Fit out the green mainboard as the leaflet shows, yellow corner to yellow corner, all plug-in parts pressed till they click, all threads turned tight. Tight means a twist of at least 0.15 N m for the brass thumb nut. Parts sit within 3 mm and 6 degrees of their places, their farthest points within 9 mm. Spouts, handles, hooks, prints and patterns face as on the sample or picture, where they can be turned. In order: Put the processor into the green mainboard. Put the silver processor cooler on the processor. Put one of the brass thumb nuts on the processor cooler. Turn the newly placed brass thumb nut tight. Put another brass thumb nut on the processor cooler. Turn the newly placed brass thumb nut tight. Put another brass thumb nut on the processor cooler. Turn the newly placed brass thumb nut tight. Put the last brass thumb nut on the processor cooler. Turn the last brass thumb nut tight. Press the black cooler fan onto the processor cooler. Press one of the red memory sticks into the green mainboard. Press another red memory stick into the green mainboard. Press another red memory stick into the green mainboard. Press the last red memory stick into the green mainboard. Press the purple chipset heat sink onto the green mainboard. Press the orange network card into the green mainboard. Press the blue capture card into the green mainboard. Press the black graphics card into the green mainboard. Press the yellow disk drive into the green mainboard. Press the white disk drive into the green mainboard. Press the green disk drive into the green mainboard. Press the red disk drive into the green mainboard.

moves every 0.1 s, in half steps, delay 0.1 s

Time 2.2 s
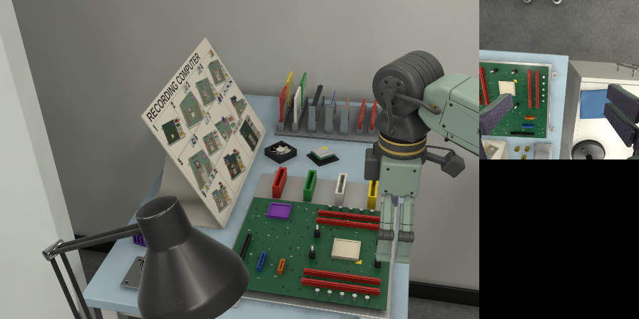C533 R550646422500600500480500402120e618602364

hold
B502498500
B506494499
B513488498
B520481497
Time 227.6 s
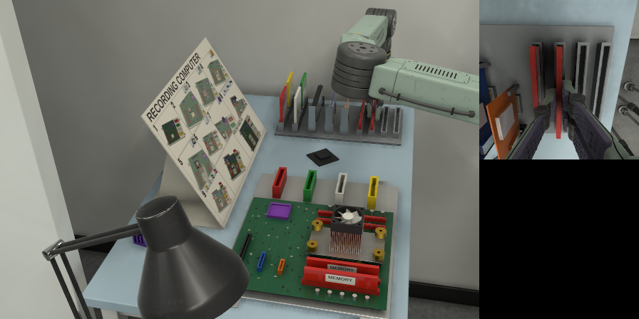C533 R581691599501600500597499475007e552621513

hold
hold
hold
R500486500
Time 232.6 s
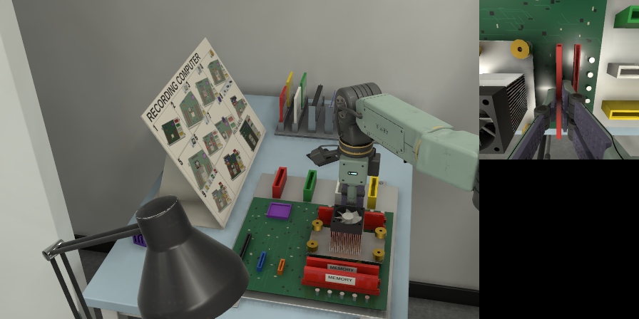C533 R548688488500600500525500597006e583613406

R500516500
R500506500
R500498500
R500496500
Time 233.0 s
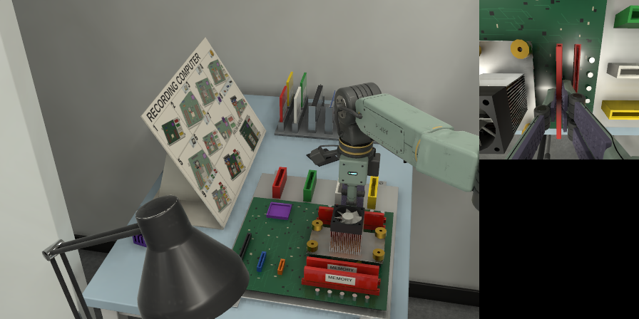C533 R548688488500600500525500597006e584613406

hold
hold
R500496500500500500510
R500496500500500500508
hold
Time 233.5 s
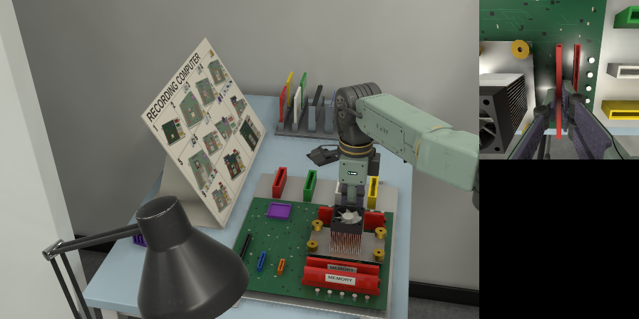C533 R548687488500600500525500597009e584613406

hold
R500494500
R500480500
R501470502
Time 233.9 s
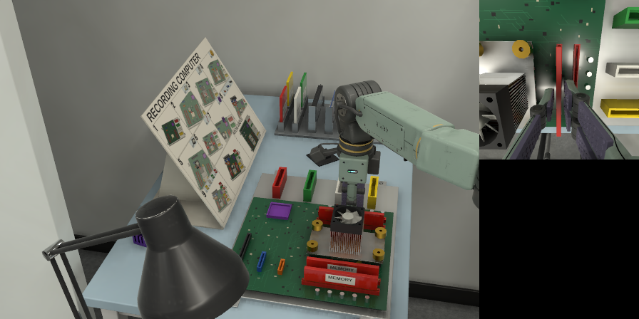C533 R548686488500600500525500597014e584613406

R502470506500502500500
R505474524500510500503
R510480550500520500500e463500527
R515482569500528500500e446498544
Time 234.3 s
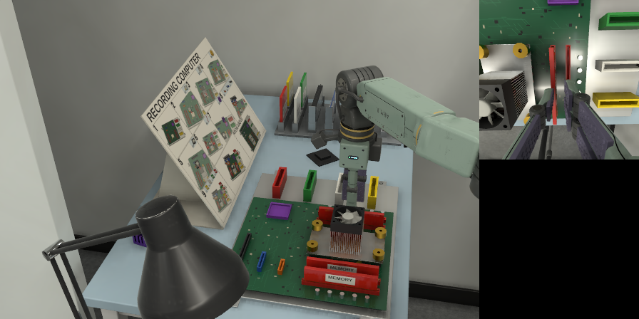C533 R549680491500600500530500595017e583609407

R518484583499534498500
R520484588499536498500
R520484593500536500500
R519484591502536499500
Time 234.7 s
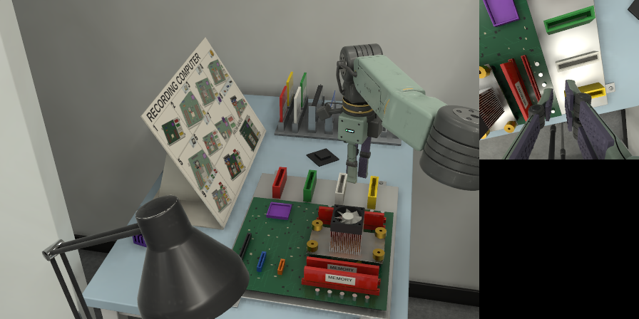C533 R553676509500600499553500585017e570608419

R521486590502536499500
R520488588502536499500
R520488593503536501500
R520488593501536502500
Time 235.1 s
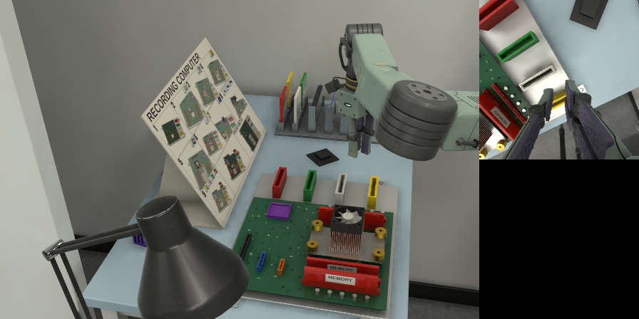C533 R557673529501600500574500567017e559607436

R520490589500536500500
R522492592502538499500
R519492591502536499500
R520494593502536499500e478512596
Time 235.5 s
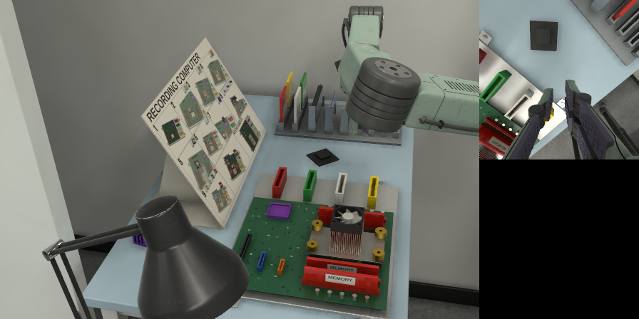C533 R561671549500600500589500545017e551606456

R522496592500536500500e484512595
R520498588501536502500e492510593
R519498591503536501500
R519502591502536499500
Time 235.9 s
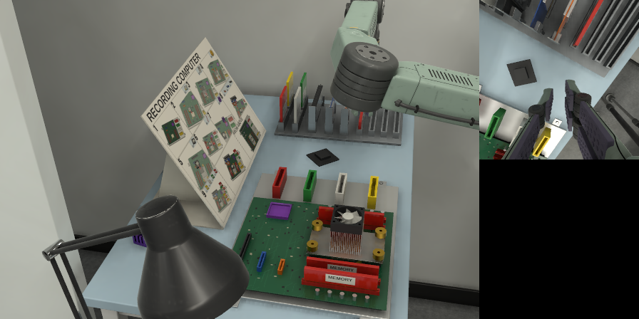C533 R566670568500600499598500519017e547608478

R519506591502536499500
R521512590501536502500
R521520590501536502500
R518534583503534501500
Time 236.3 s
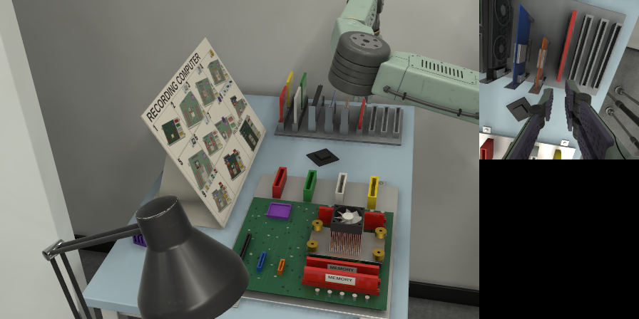C533 R570672588500600499600500493017e549611498

R515552569502528499500
R508554544502518499500
R503546520
R500528504
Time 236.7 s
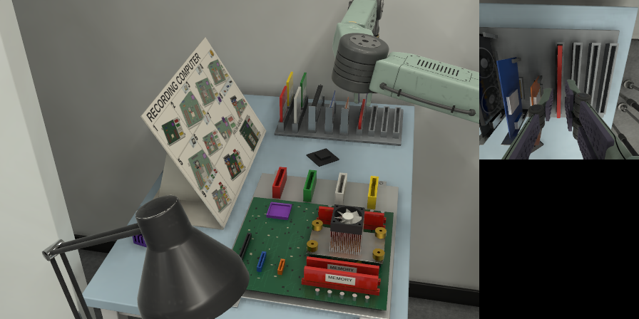C533 R573682601501600499597499475017e552617512

R499512498
hold
hold
hold
R500506500
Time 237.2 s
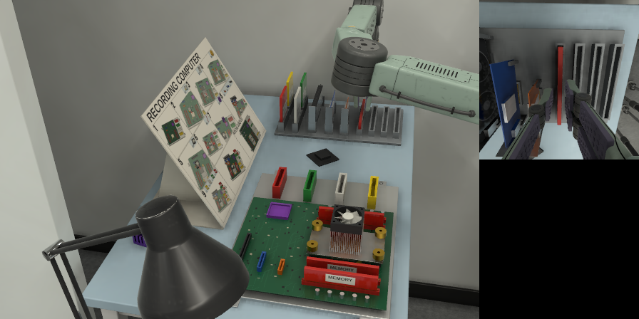C533 R573684600501600500597499475017e552619512

R500514500
R501524502500502500500
R503528501
R503524501
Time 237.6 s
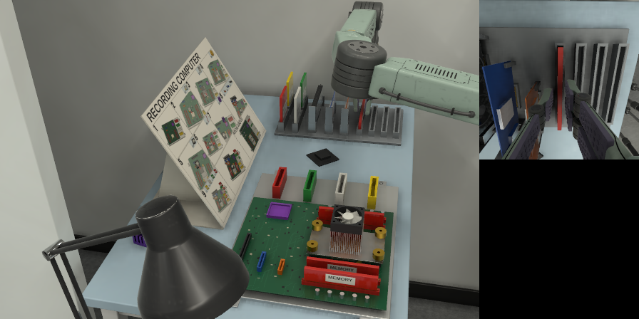C533 R573688601501600500597499475017e552620513

R500518500
hold
R500504500
R500500500
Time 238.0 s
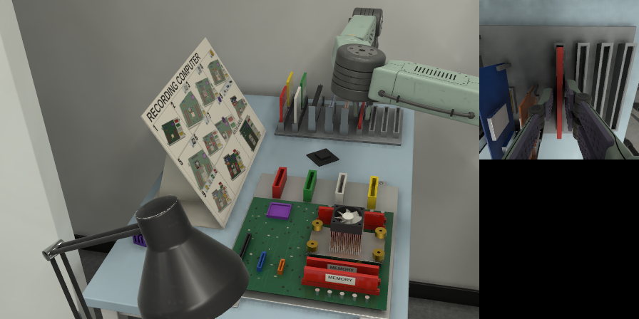C533 R573691601501600500597499475017e552622513

R500500500500500500483
hold
hold
hold
hold
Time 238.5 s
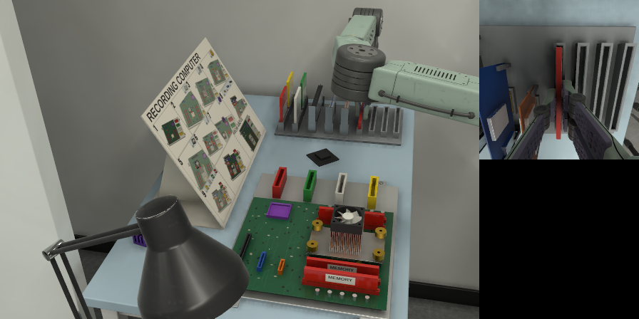C533 R573691601501600500597499474007e552622513

hold
hold
hold
hold
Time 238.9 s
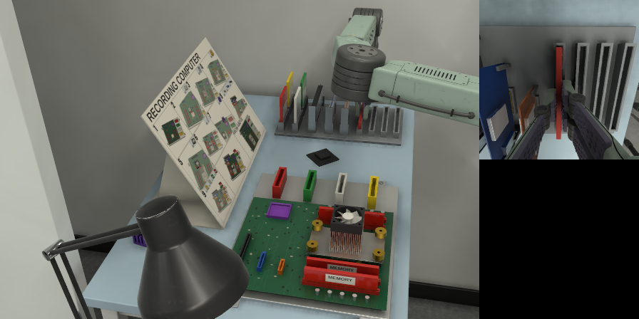C533 R573691601501600500597499474006e552622513

hold
R500486500
R499468498
R498442494500496500500
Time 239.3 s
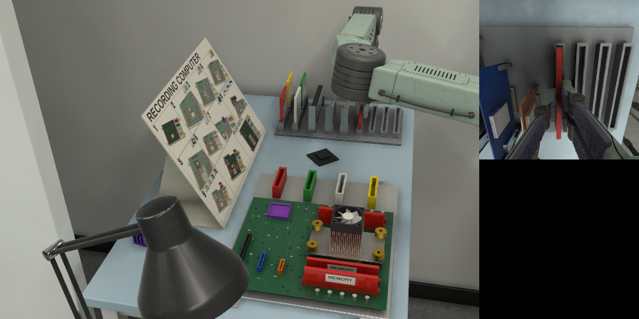C533 R573690601501600500597499474006e552622513

R496422484500492500500
R491414459500484500500
R486420435498474501500
R481440422498466501500
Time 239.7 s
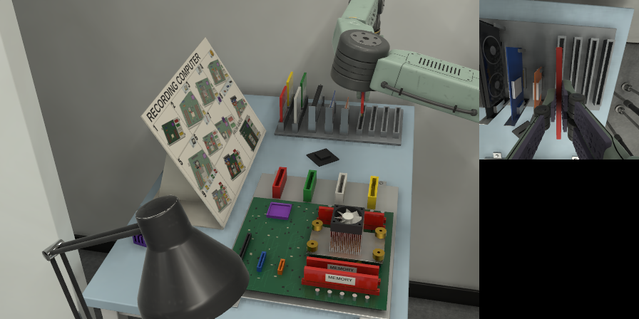C533 R572673595500600500599500483006e551614508

R482462417499464498500
R481480415499464498500
R480488413497464499500
R481496415497464499500e494494417
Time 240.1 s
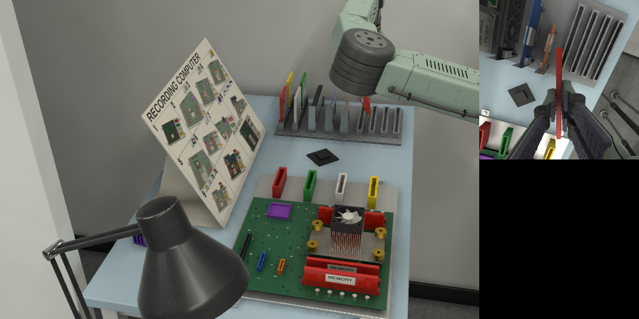C533 R568665577500600501600500509006e549607490

R480500413498462501500
R480504413500464500500
R480508412499464498500
R480510413499464498500
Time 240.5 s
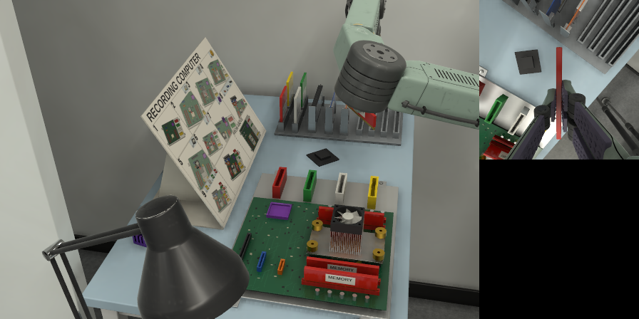C533 R564665558500600501593500536006e549605471

R481512415498464501500
R482514417498464501500
R481516415500464500500
R480518413499464498500
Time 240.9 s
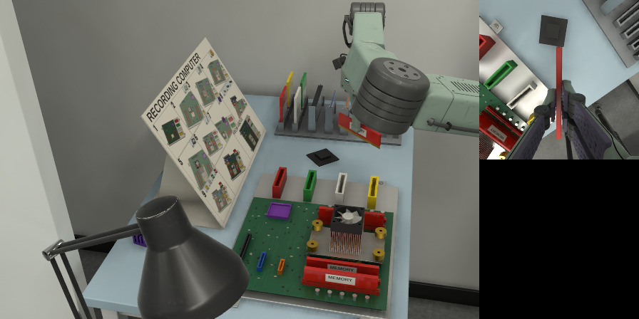C533 R560668542500600500582500557006e553604452

R481520415497464499500
R481522415498464501500
R482522417500464500500
R481524415500464500500e548516422
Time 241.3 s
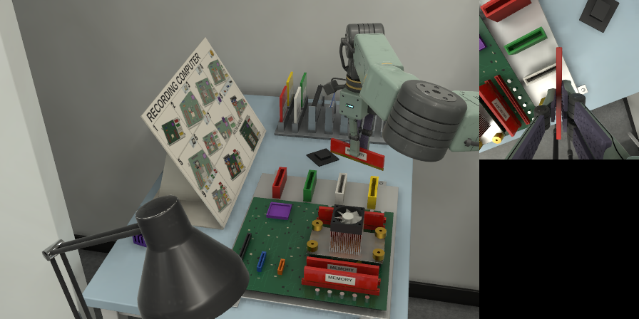C533 R555673522500600500561500579006e561605433

R481526415500464500500
R481530415498464501500
R482530417498466501500
R485526431500472500500
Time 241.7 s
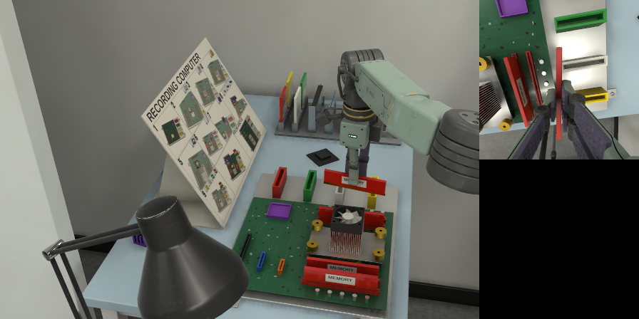C533 R552678505500600500541500591006e572609417

R489524448499478498500
R494522472498488501500
R498522490498496501500
R500512500
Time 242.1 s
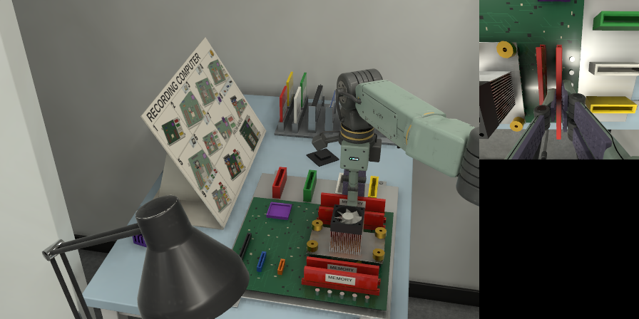C533 R550684494500600500525500597006e580611409

hold
R500500500
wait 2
R500504500
R500508500
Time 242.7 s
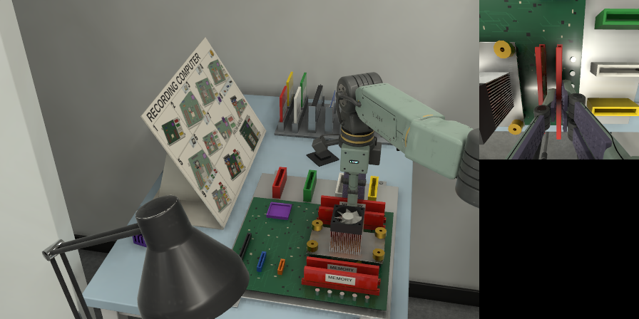C533 R550685494500600500525500597006e580611409

R500512500
R500514500
R500516500
R500522500
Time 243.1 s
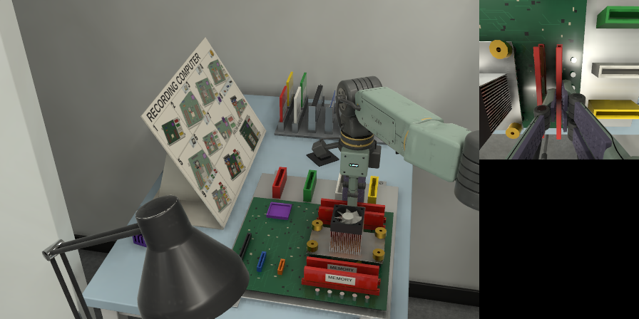C533 R550687494500600500525500597006e579612410

R500530500
R500534500
hold
R500536500
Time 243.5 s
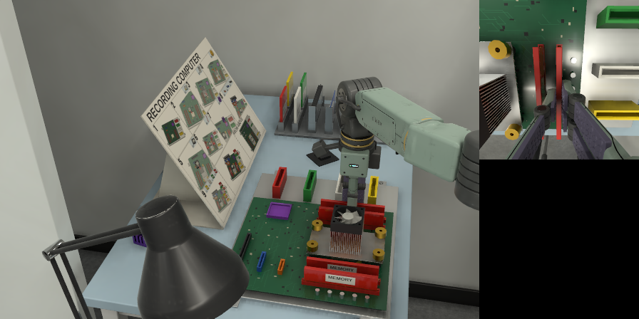C533 R549688494499600500525500597006e579612410

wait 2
R500526500
R500516500
R500506500
R500498500
